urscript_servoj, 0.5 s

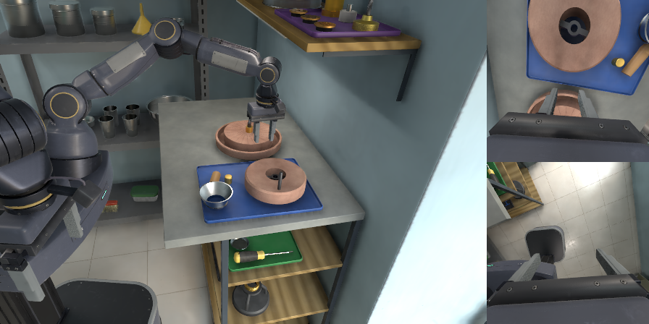R joints 84 -26 57 120 4 64 -30, 291 -308 231, 0 0 -100, 0 -100 0, 110. L joints 20 55 30 55 -45 78 -61, 622 312 116, 0 0 -100, -94 -34 0, 40. Torso joints 542. Camera 585 -634 653, -2 83 -56, 100 5 3
servoj([1.4727, -0.4523, 0.9928, 2.1029, 0.0746, 1.1232, -0.5222]) # right
rq_move(0) # right
servoj([0.3535, 0.9527, 0.5172, 0.9548, -0.7889, 1.3682, -1.0633]) # left
rq_move(162) # left
set_torso([0.542])

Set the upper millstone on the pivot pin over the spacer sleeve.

servoj([0.1558, 1.0537, 0.3906, 0.8494, -0.7077, 1.3570, -0.0748]) # left
rq_move(171) # left
